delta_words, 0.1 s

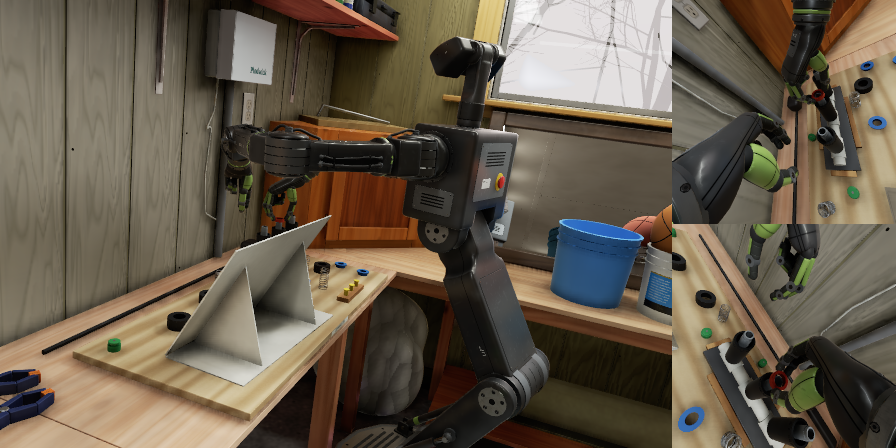R -126 384 1580, 1 100 -1, -99 0 -13, 25, tips 15 25 124, 24 65 126, 6 66 125, -10 41 62, -21 40 56. L -221 333 1453, 0 100 0, 9 0 -100, 35, tips 15 -22 124, 23 -71 125, 7 -72 125, -9 -40 66, -22 -39 60. Base. Camera 584, 3 24 97, 99 -12 0

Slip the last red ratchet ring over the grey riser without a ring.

R down 6 away 1 tipaway 0 close 15t500503499i500498500m500499500r500500500l500500500 L right 0 open 1t500500500i500500500m500500500r500500500l500500499 B500500500
